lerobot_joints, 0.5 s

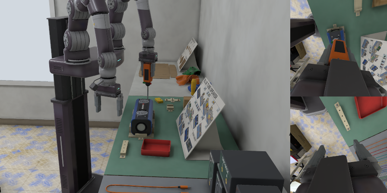R joints 33 21 35 108 0 16 -123, 325 -359 211, 0 0 -100, 100 1 0, 94. L joints -17 11 28 126 -1 16 108, 310 114 261, 0 1 -100, 100 -1 0, 46. Torso joints 854. Base. Camera 935 -1401 697, -37 87 -33, 92 39 1
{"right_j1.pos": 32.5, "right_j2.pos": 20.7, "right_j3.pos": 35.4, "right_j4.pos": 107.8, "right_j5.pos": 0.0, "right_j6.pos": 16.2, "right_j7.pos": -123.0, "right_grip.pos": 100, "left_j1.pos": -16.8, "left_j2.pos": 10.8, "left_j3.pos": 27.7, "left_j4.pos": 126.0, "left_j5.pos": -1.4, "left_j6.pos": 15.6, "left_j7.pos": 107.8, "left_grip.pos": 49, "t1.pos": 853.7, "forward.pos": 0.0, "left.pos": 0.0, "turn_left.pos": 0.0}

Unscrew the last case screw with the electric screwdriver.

{"right_j1.pos": 32.4, "right_j2.pos": 20.6, "right_j3.pos": 35.3, "right_j4.pos": 107.8, "right_j5.pos": -0.1, "right_j6.pos": 16.4, "right_j7.pos": -122.8, "right_grip.pos": 100, "left_j1.pos": -16.7, "left_j2.pos": 11.2, "left_j3.pos": 28.2, "left_j4.pos": 126.0, "left_j5.pos": -1.8, "left_j6.pos": 14.5, "left_j7.pos": 108.1, "left_grip.pos": 39, "t1.pos": 853.1, "forward.pos": -0.1, "left.pos": 0.0, "turn_left.pos": 0.0}
